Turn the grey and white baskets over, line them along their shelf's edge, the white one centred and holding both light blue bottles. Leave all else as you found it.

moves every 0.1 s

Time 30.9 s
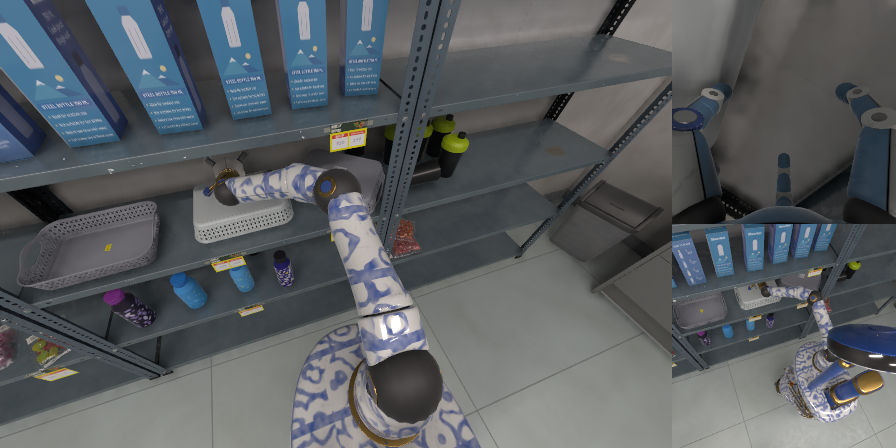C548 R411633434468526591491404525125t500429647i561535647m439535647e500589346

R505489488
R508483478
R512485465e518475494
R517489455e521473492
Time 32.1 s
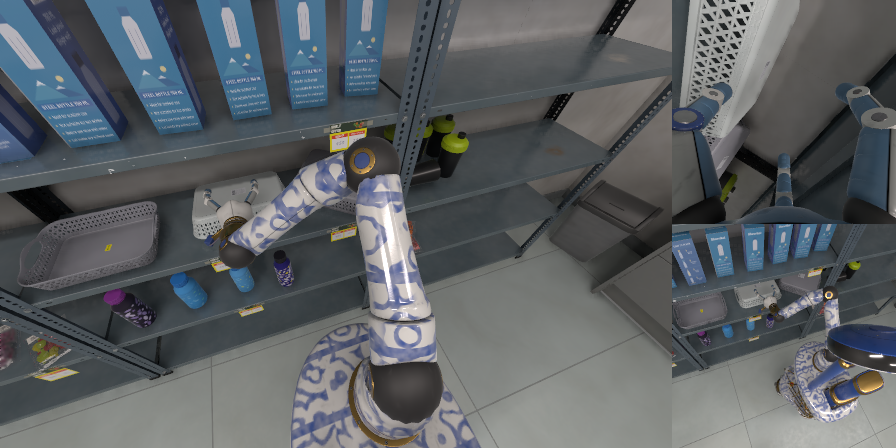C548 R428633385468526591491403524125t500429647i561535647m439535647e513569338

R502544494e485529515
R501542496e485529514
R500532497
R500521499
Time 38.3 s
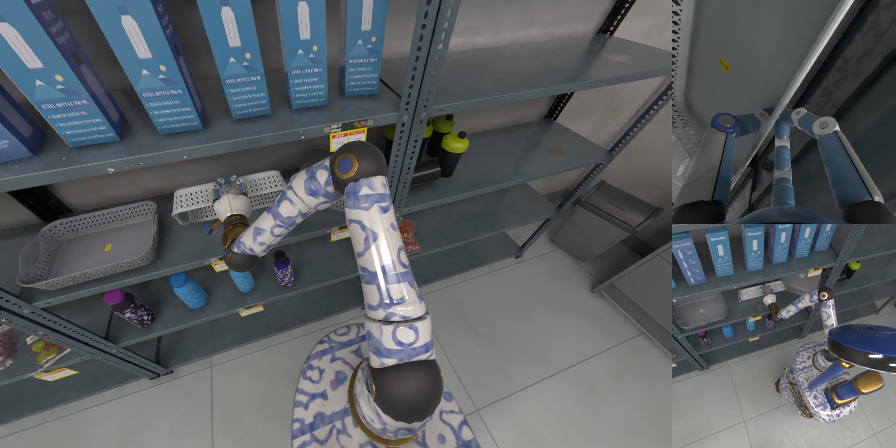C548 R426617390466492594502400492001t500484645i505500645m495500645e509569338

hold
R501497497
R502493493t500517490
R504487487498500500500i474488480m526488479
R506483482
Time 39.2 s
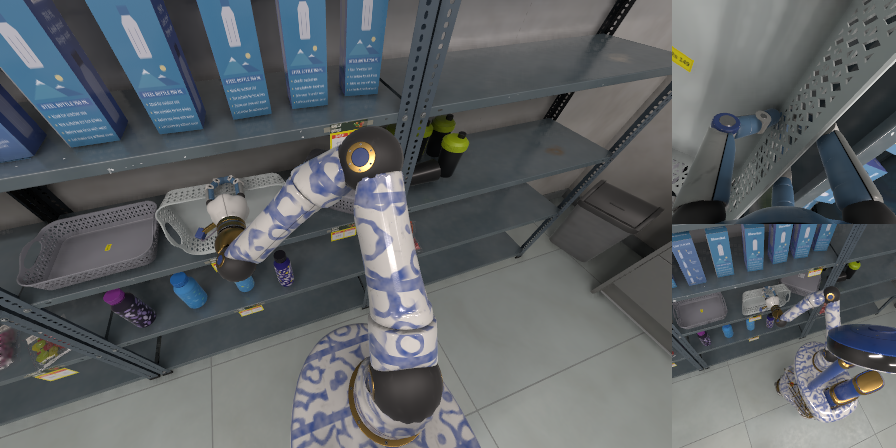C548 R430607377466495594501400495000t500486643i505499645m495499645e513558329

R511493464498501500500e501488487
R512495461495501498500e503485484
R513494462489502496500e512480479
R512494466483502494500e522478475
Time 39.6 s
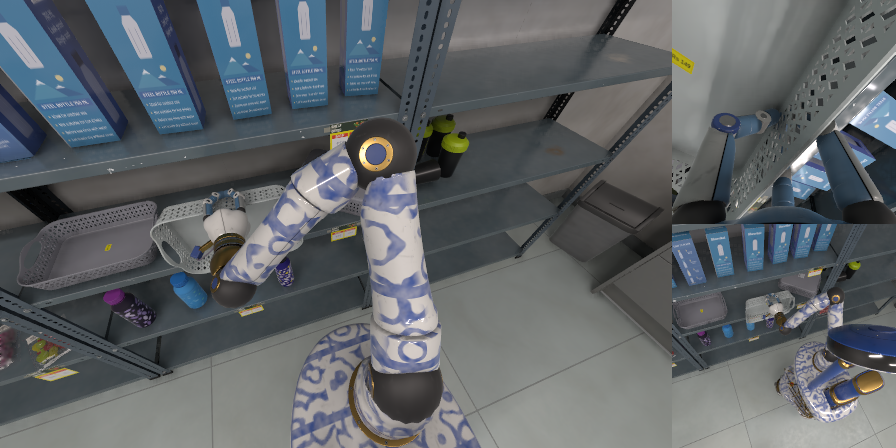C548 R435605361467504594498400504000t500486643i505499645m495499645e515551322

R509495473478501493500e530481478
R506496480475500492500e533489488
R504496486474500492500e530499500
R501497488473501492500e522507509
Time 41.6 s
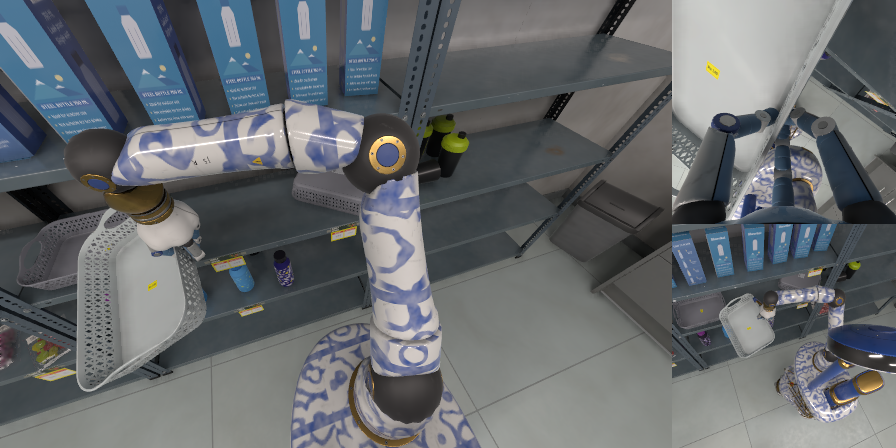C548 R428610326494598518595500531000t500485644i505499645m496500645e513548317

R500504502498538508500e502492488
R500504503499538508500e501491486
R499506504501537509500
R498508506503536511500
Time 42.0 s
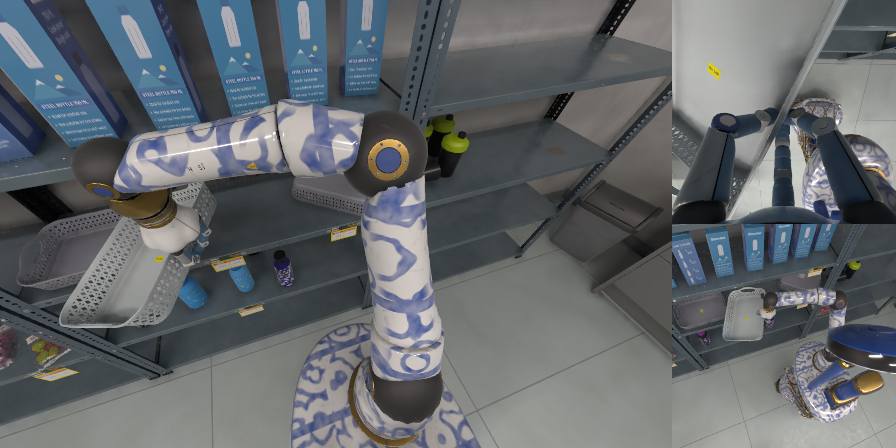C548 R428612328493598521596512476000t500485644i505499645m496500645e513544311

R496512510506534513500
R495515513508532514500
R495517515509531515500
R495517516510531517500
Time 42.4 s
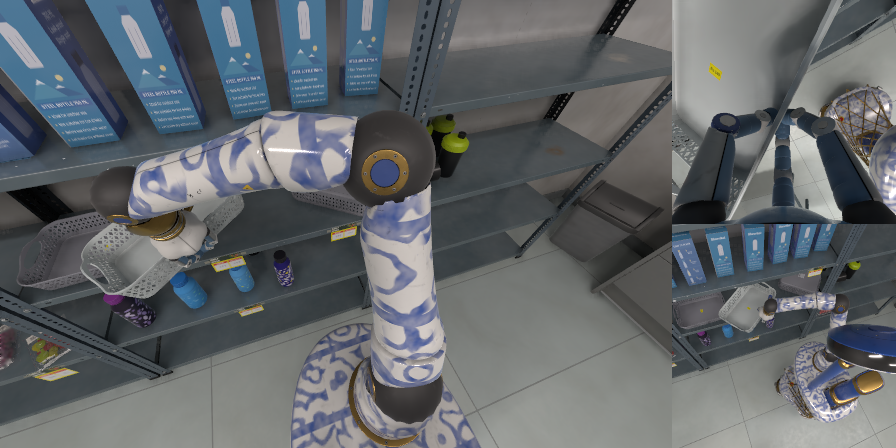C548 R426619333488593535570533436001t500485644i505499645m496500645e512541303

R495516515510529518500
R495515514509525518500
R496511511506518514500
R498507507504512510500
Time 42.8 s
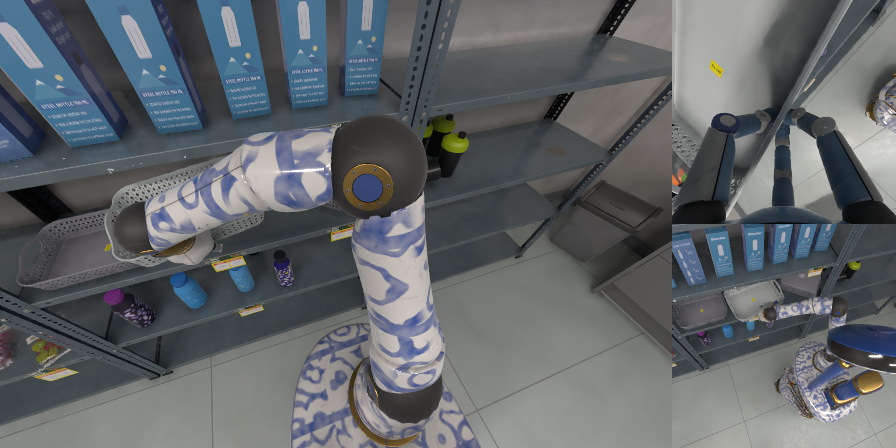C548 R424625340483585550533553422001t500485644i505499645m496500645e508540299

R499503503503506505500
hold
hold
hold
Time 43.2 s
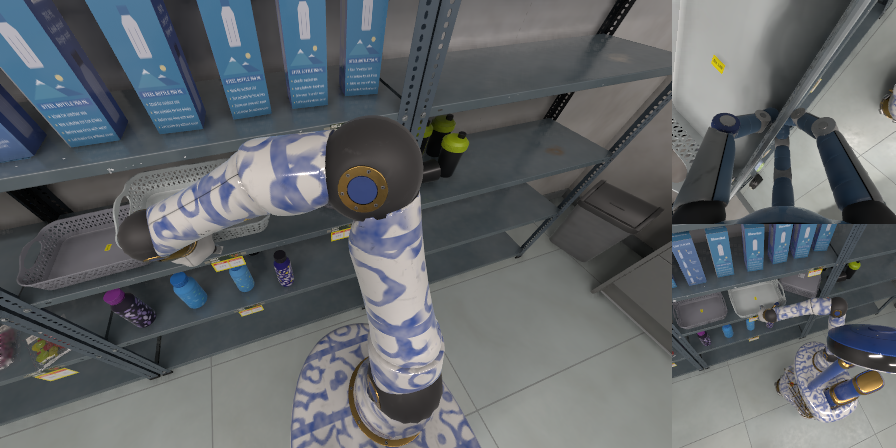C548 R423626341483583553527556421001t500485645i505500645m495500645e508540298

R499503505
R496508512500500500500
R492515521499500499500
R489521529498500499500
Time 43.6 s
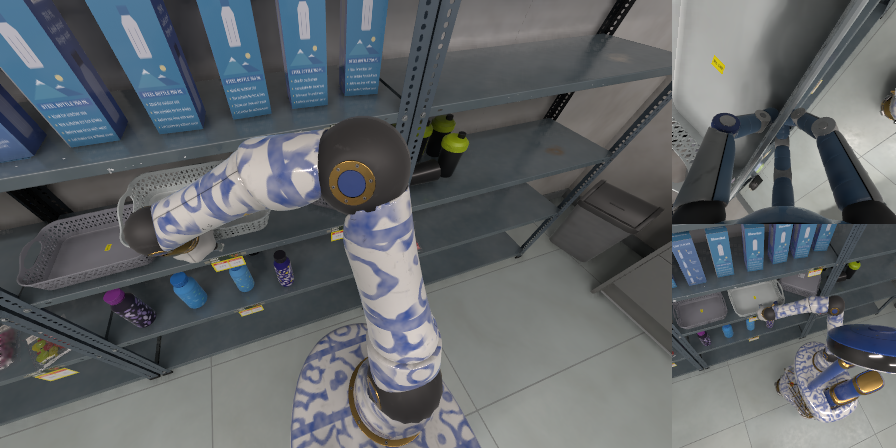C548 R422630345483584552527555421001t500485644i505500645m495500645e505542304

R487525535498500499500
R486526537498500498500
R486527535498499498500e483529534
R487529533498499499500e485529530
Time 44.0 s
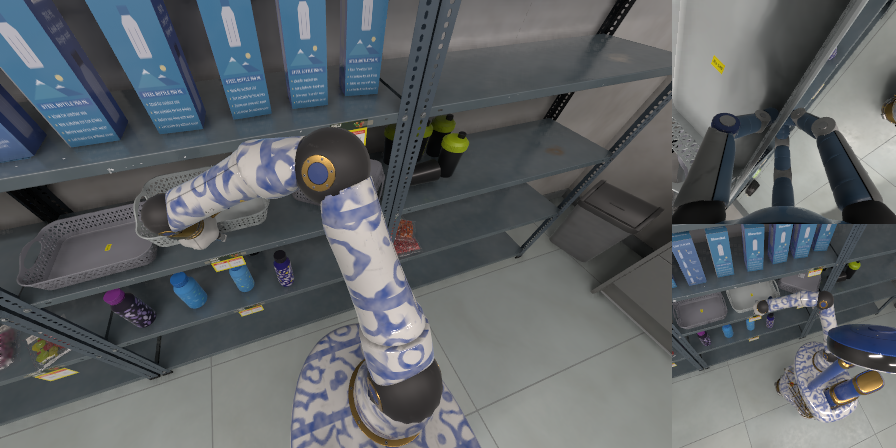C548 R416641360487587548529550418001t500485645i505500645m495500645e498553318

R490531527
R492533521
R494533515501500500500
R496533512
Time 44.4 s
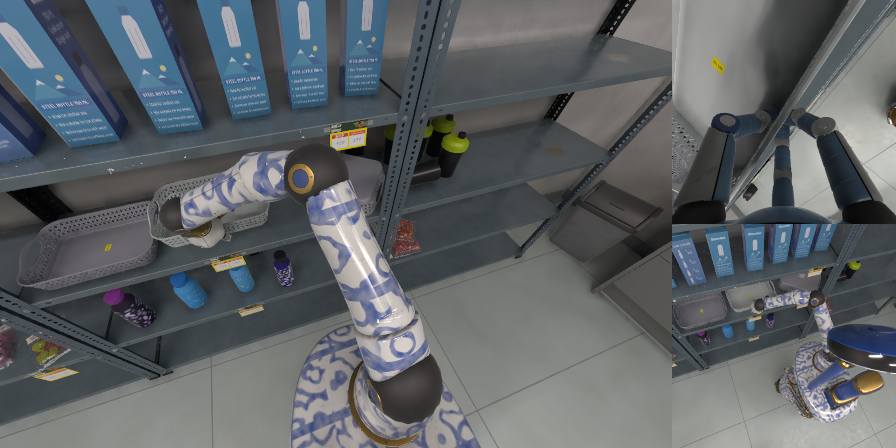C548 R412656370487588546530548417001t500485645i505500645m495500645e492564326

R497529508
R498524505
R499518502
R500513501
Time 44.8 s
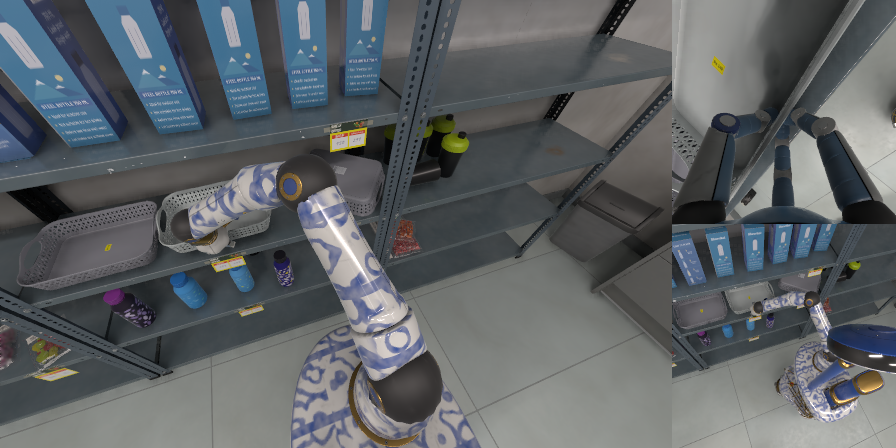C548 R411667372487588547530548418001t500485645i505500645m495500645e488570329

R500508500
R500505500
hold
hold
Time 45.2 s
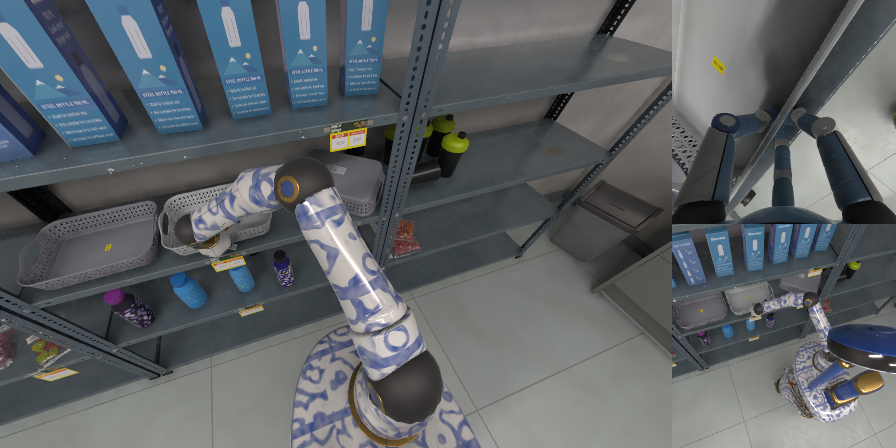C548 R411670373487588547530548418001t500485645i505500645m495500645e487571330

hold
hold
R501498499500500501500t500513493i480491485m521490485
R501496499500500502500t500504498i493497496m507496496
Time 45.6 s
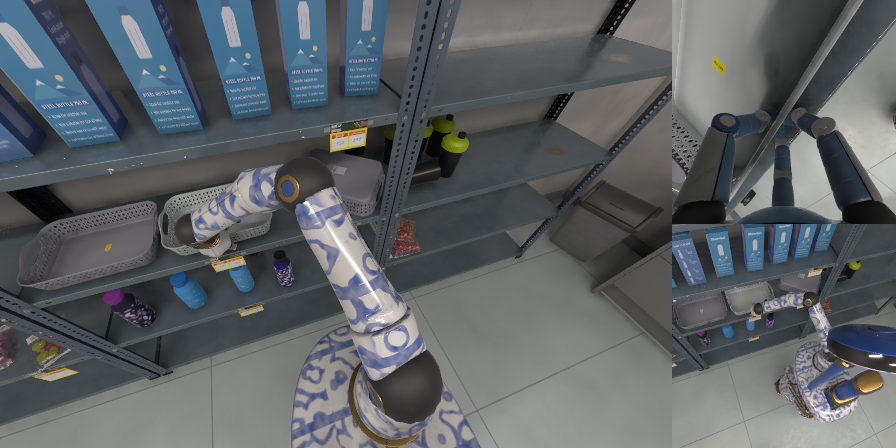C548 R412669372487588546530548417001t500485645i505500645m495500645e487571330

R501495498500500503500t500499500i501500500m499500500
R501493496t500499500i501501500m499501500
R502491494500500501500t500499500i501501500m498501500
R502488494t500498499i501501499
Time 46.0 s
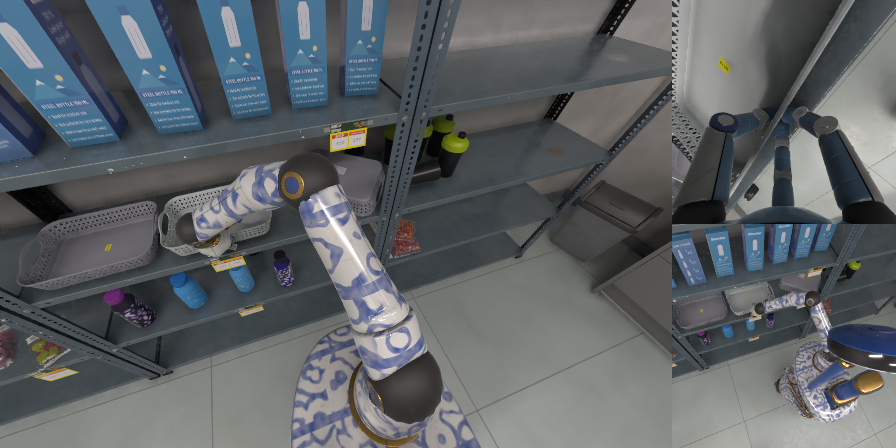C548 R412667371484587546528549417006t500483645i508501646m493501646e489569329

R502487497t500494500i505504500m495504500
R501488498t500487501i514510500m485510500
R501482497t500482502i518513501m481513501
R501473496t500480501i520514501m479514501
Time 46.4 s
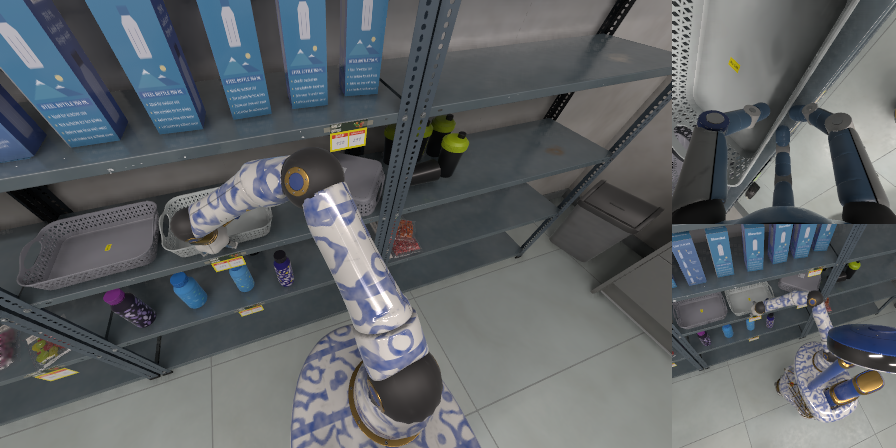C548 R412660370484587546528549417032t500470646i518509646m482509646e491565327

R503468494502500501500t500487501
R503466493505500502500t500495500
R503467492509500503500t500501500
R503470492511500504500t500503500
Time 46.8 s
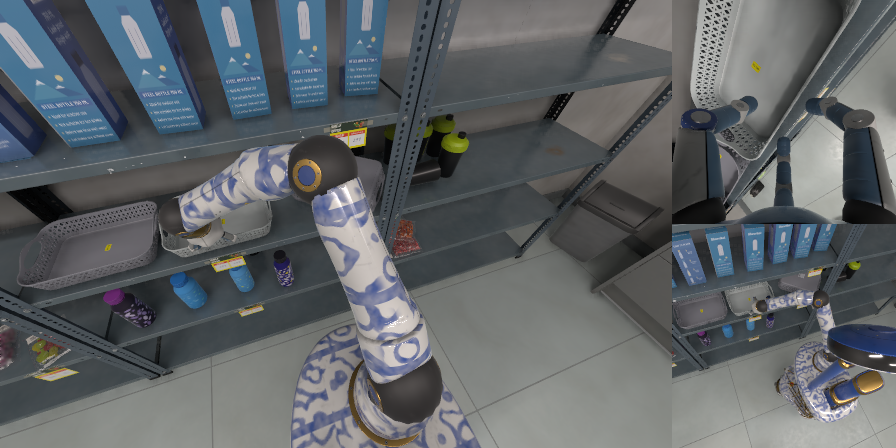C548 R413646367481583553527556421061t500458647i532518647m468518647e495556320

R502478493509500503500t500504500i501501500
R501485495506500502500
R500493498503501501500
hold
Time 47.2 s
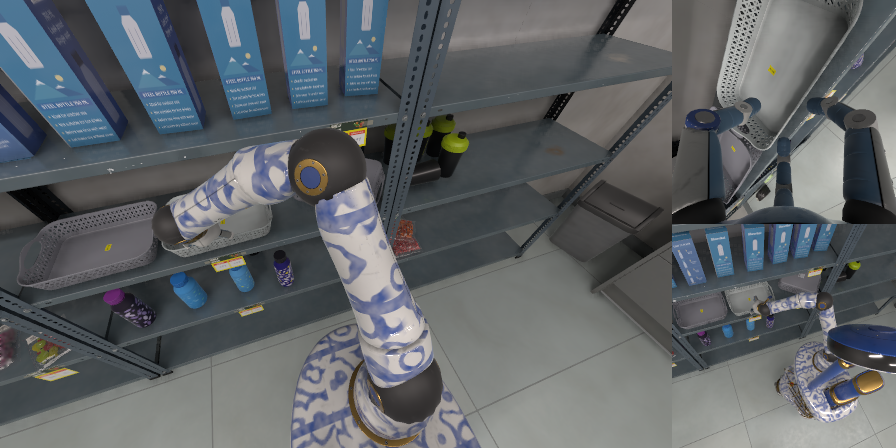C548 R414639365479577561524564427060t500462647i533519647m467518647e497551314

hold
hold
hold
B500505500
B501512500
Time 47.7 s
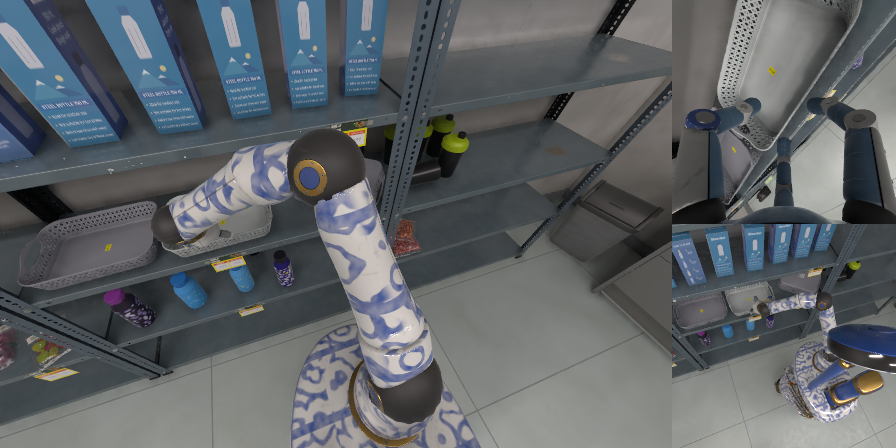C548 R414639365479577561524564427060t500462647i533519647m467518647e496551314

B501521500
B501529500
B501537500
B502542500
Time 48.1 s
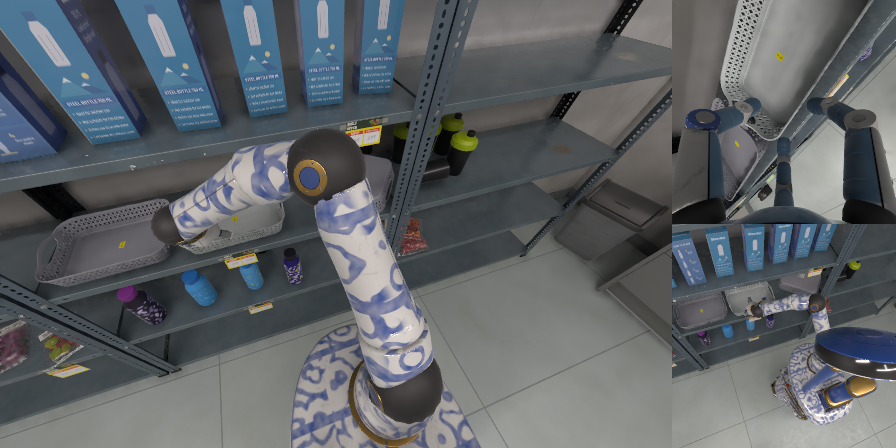C548 R414639365479577561524564427060t500462647i533519647m467518647e496551314

B502547500
B502549501
B502550501
B502549500
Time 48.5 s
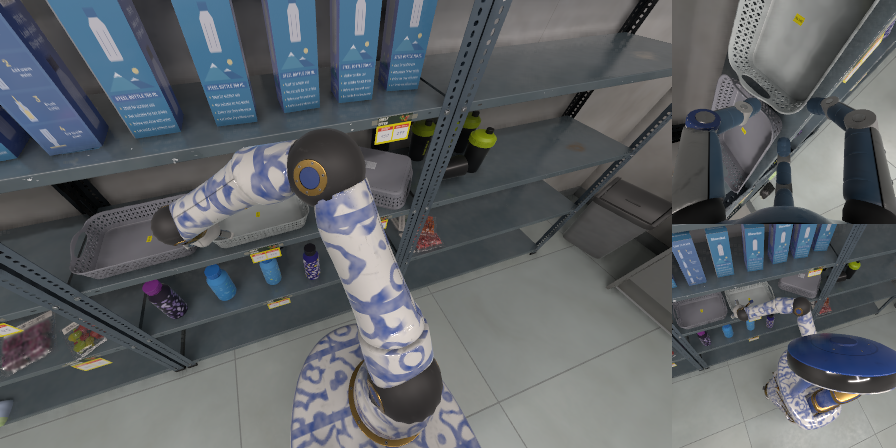C548 R414639365479577561524564427060t500462647i533519647m467518647e497551314

B502546500
B502541500
B501535500
B501529500
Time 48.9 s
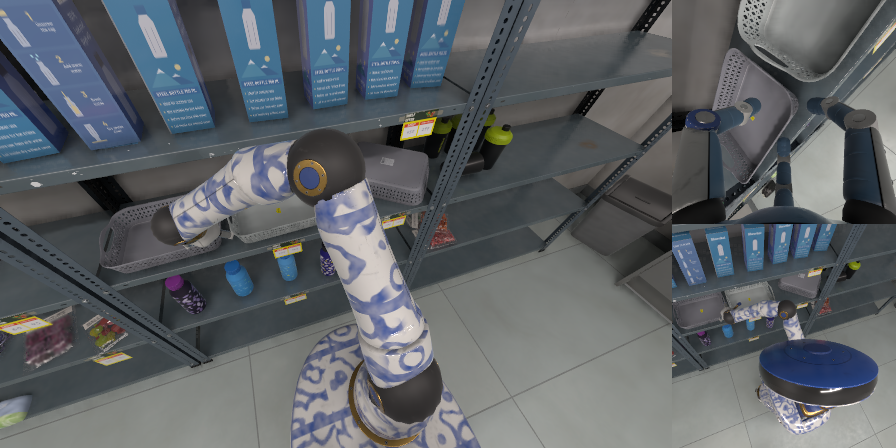C548 R414639365479577561524564427060t500462647i533519647m467518647e497551314

B501520500
B501511500
hold
hold
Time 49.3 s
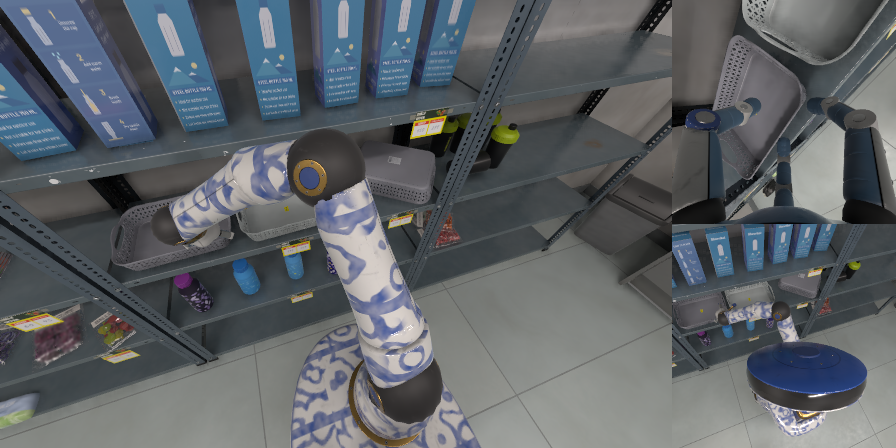C548 R414639365479577561524564427060t500462647i533519647m467518647e497551314

hold
R508500503502496498500t500495500i505503500m495503500
R519500507506492495500t500489500i509506500m490506500
R534498513511486491500t500484500i513508500m486508500
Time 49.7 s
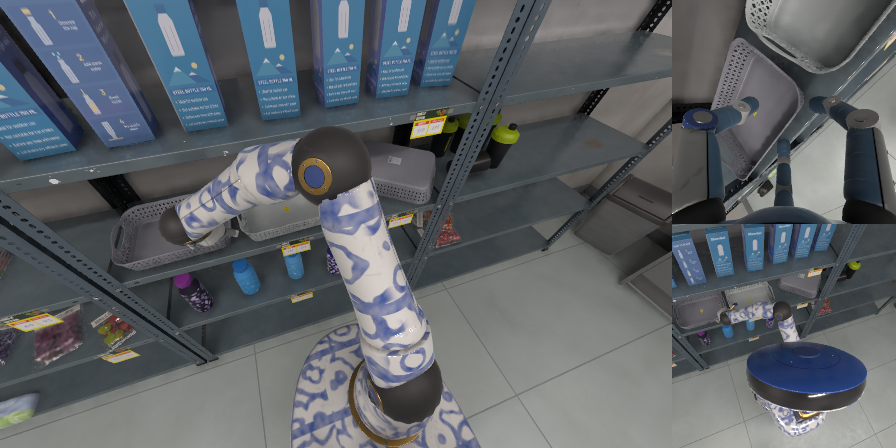C548 R418639366478575562530566431069t500457647i537521647m463521647e499549313

R545498518514480487500t500483500i515509500m485509500
R553499521517478485500t500483500i516509500m484509500
R556500521518477483500t500485500i516509500m484509500
R557499522518478481500t500487500
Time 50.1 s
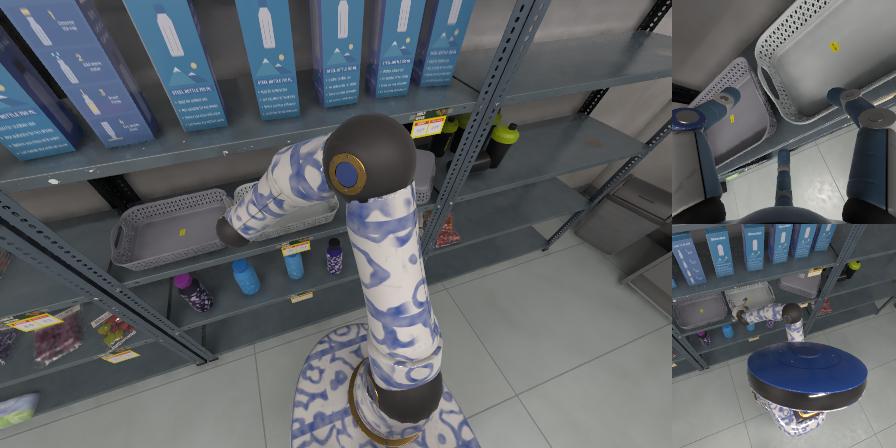C548 R438638375472564571562569462112t500436647i555532647m444532647e510542306

R557498523516478480500m494504499
R555496525513478478500
R553493526510478477500
R552491528507479476500t500501500
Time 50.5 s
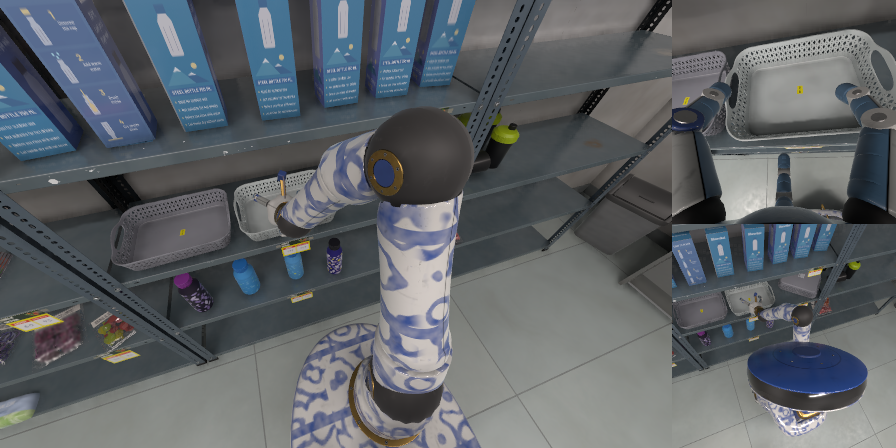C548 R462637385468560573587548499127t500428647i561535647m438536647e520538300

R553490529506478474500
R553490529506478474500
R552490530506479474500
R551490532506484474500
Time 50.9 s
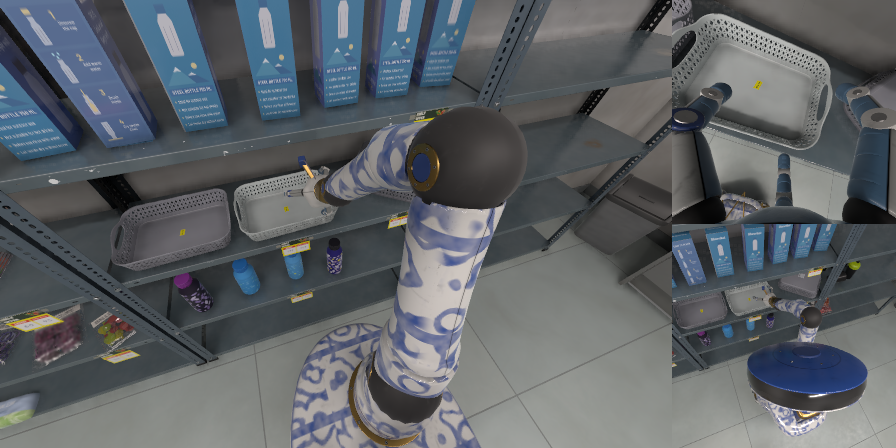C548 R485633397469566569594511532126t500429647i561535647m438536646e530538299

R548491534507489474500
R545491535506493473500
R545491536505495473500
R545490536506496473500
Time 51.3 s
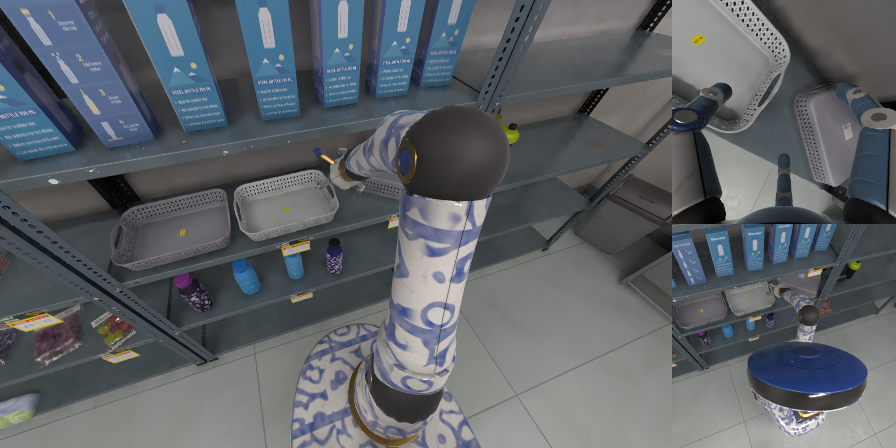C548 R506630412486570571586472544126t500429647i561535647m438536646e526539302

R546492535507497472500
R544495532511496472500
R543498530515495471500
R542499528518495469500
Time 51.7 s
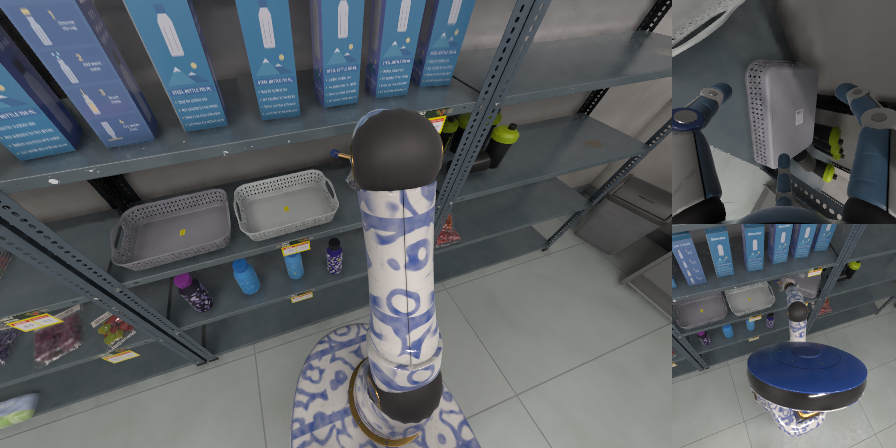C548 R526628426508560579563435543126t500429647i561535647m438536646e513543309

R540499528519497467500
R538497526518499466500
R535497524516500467500
R526497518512501474500
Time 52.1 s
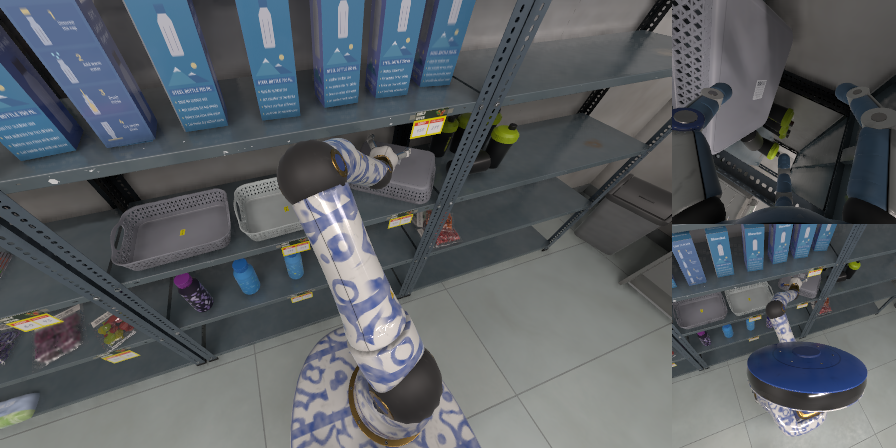C548 R543627437527533591523406527126t500429647i561535647m438536646e489562322

R516498512508502482500
R507498505505502491500
hold
R499499500
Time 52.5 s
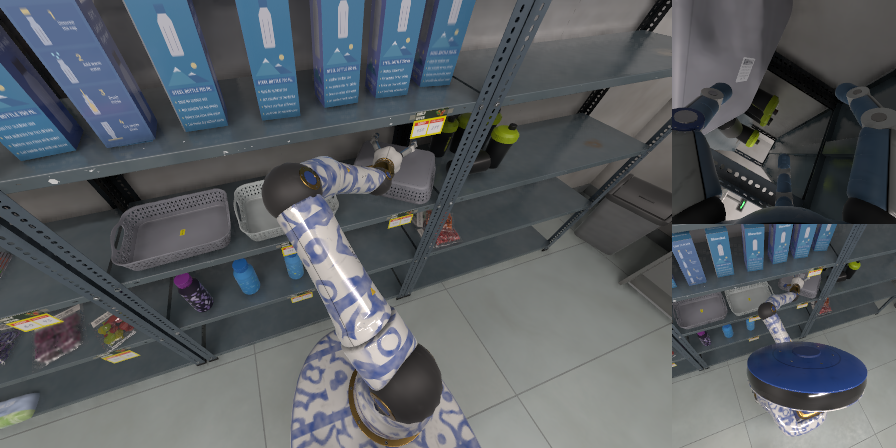C548 R548626440533522592507402520126t500429647i561535647m438536646e482573327

hold
hold
hold
hold
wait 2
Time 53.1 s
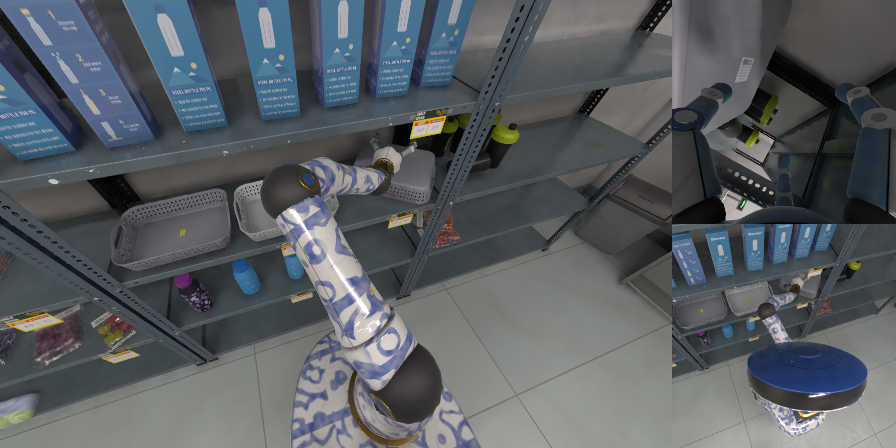C548 R548626440533521592507402520126t500429647i561535647m438536646e482573327

R503499507
R507499517
R513500530
R517499541500499500500e524517526
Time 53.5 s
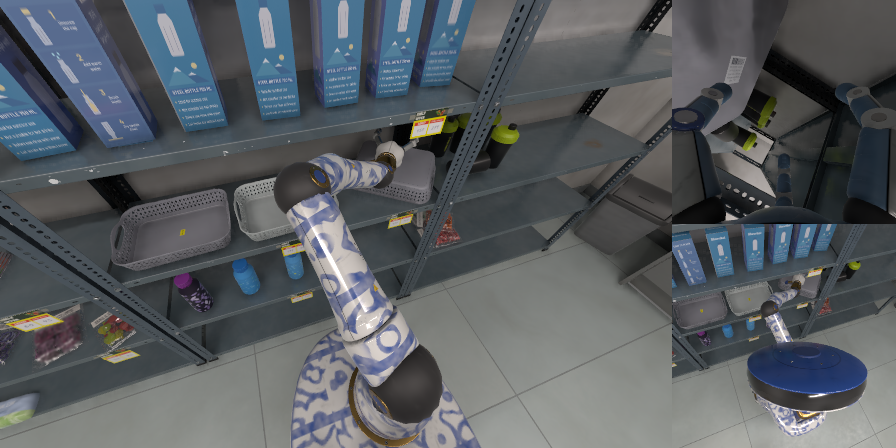C548 R552626450533521592507402520126t500429647i561535647m438536646e486575332

R520500548e531521530
R522500551
R521501549501499500500
R519503546
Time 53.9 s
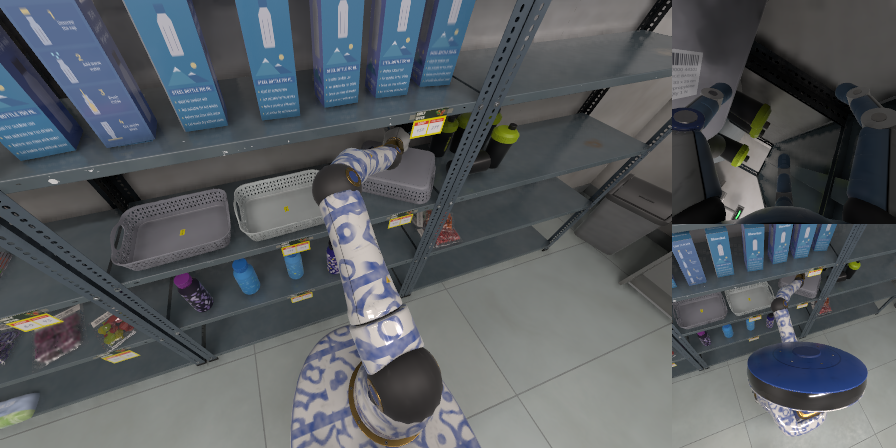C548 R560626471532521592507402520126t500429647i561535647m438536646e500585344

R515507537
R511511528
R506514516
R502514508
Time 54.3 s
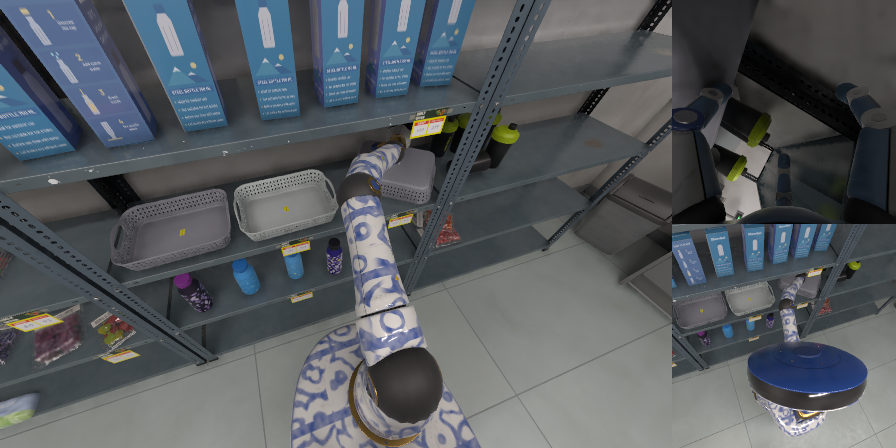C548 R564631481532521592507402520126t500429647i561535647m438536646e512596351

R500507501
R499497497
R496488488
R492483478
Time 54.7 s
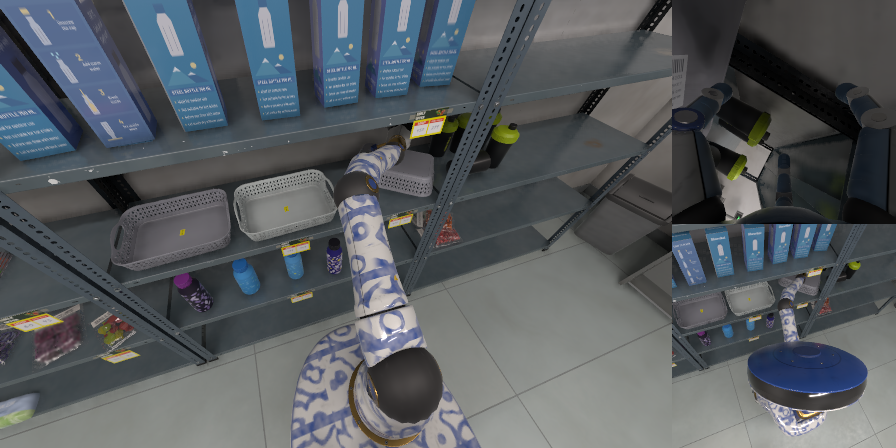C548 R563629478532520593507402519126t500429647i561535647m438536646e510594350

R487485464
R484490453499500500500
R482494446e460469471
R481497443
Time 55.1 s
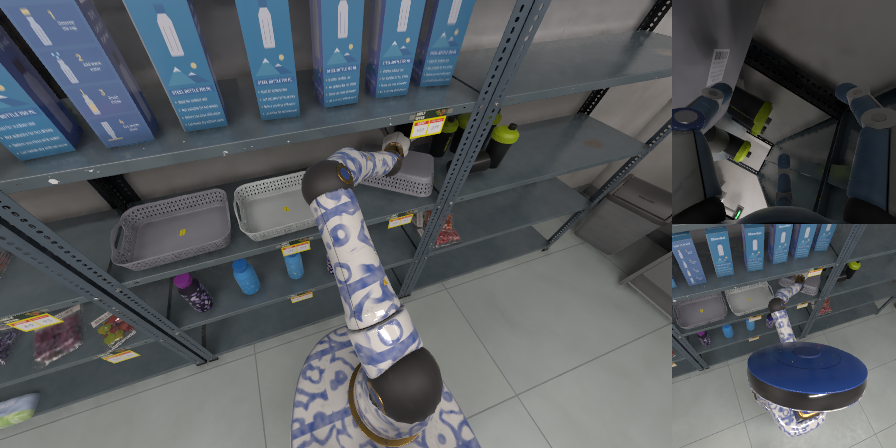C548 R556625457531521593507402520126t500429647i561535647m438536646e496580340

R480498442
R482500443
R484508451499501500500
R488517463
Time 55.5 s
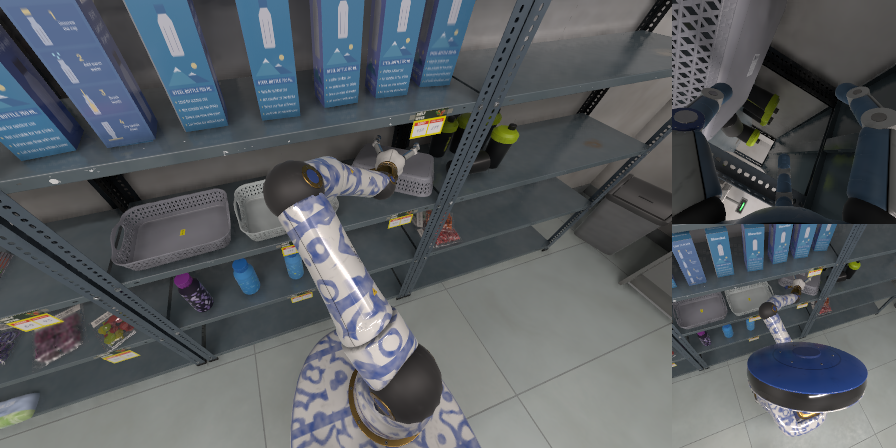C548 R549627435531521593507402520126t500429647i561535647m438536646e483571327

R493530478498501500500e483513497
R496540489e487525508
R499544496498500501500e492529514
R500541497498500501500e495528514
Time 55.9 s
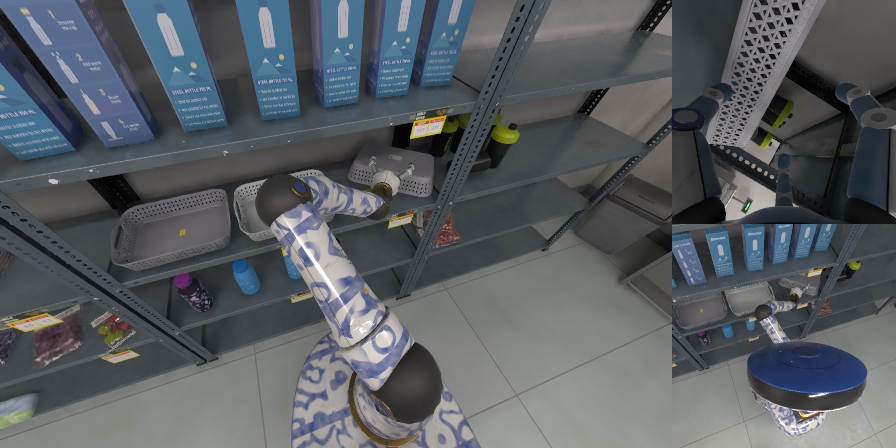C548 R547644431531524592508403523126t500429647i561535647m438536646e478580328

R500531498498500500500e496522510
R499521499
R500510500
R500503500
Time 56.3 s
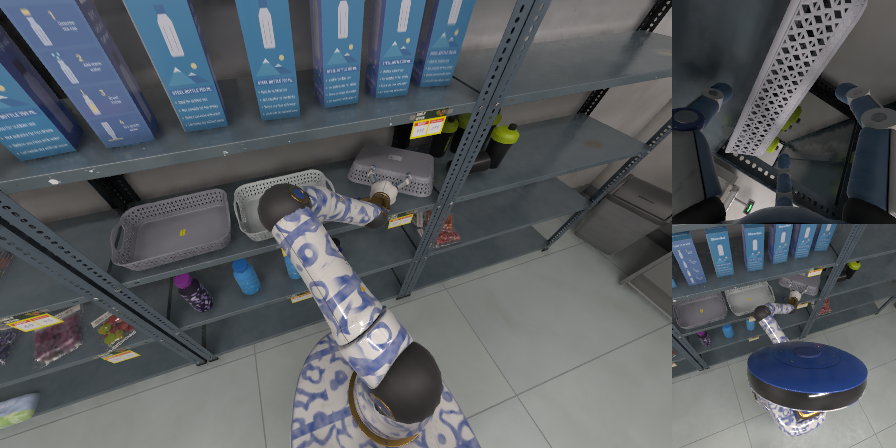C548 R547652430531525592508403524126t500429647i561535647m438536646e476587331

hold
hold
R504502510501501500500t500502499i499499499m503498500
R507504521502502500500t500508499i494496499m508495500
R509505526505501499500t500511500i491494500m511494500
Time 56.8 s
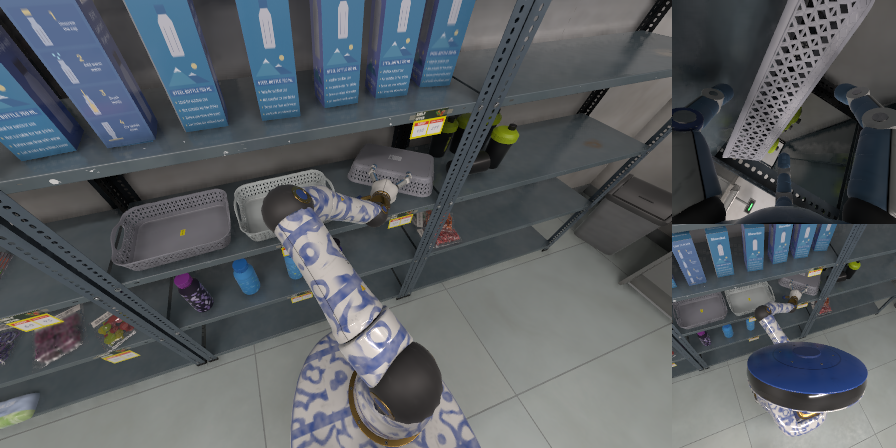C548 R548652435533524591508403523120t500432646i559534647m441534646e478590334

R509503525507500498500t500510500i489494500m511494500
R508502523507500497500i489494500m511494500
R507501519506500498500t500504500i490494500m511494500
R504498511504500499500t500505500i489494500m511494500
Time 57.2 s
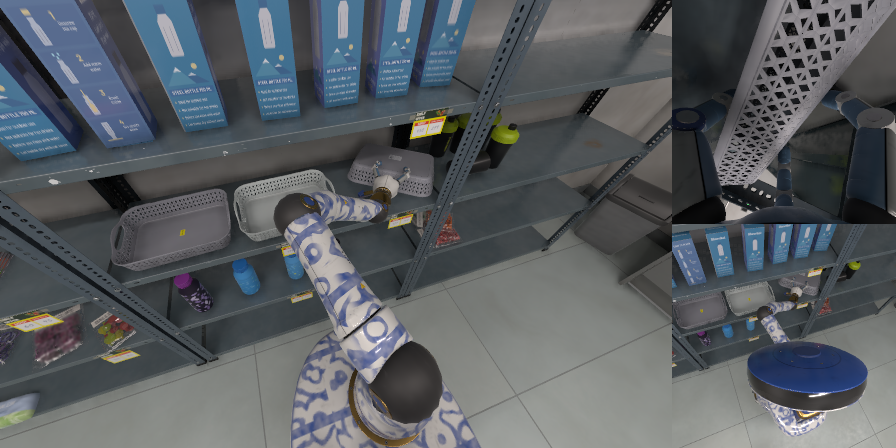C548 R552653445533514593505401514093t500442646i546527646m455526646e481600339

R502495504t500507500i489494500m510494500
R500491501t500508500i490494500m510494500
R500487500501500500500t500496500i490494500m510494500
R500485500t500493500i490494500m510494500e498494497
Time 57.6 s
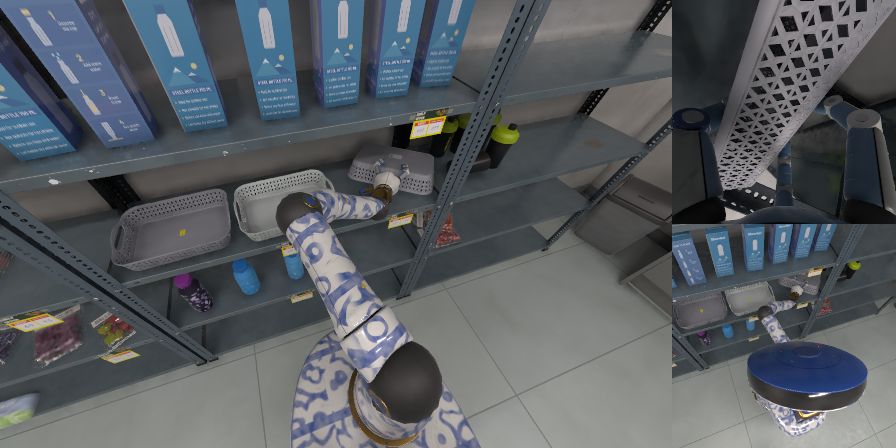C548 R552650446534513593505401512070t500448647i534520647m467520647e481599339

R500484500i490494500m510494500
R500483500501500499500t500506500i498499499m502499499
R500484500t500515500i493496497m507496497
R500484500t500521498i486492493m513492493
